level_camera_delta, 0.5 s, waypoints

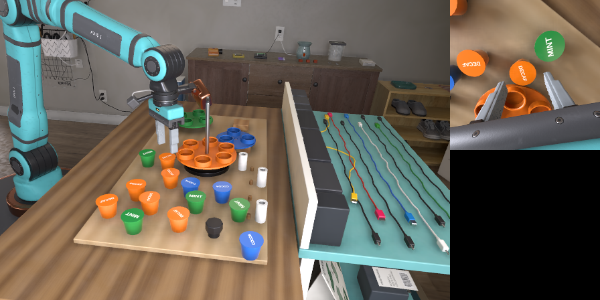R -145 402 820, 0 100 0, -63 0 78, 59. Camera 492, 2 45 89, 100 -4 0

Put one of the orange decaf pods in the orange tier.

R499535496500500500500
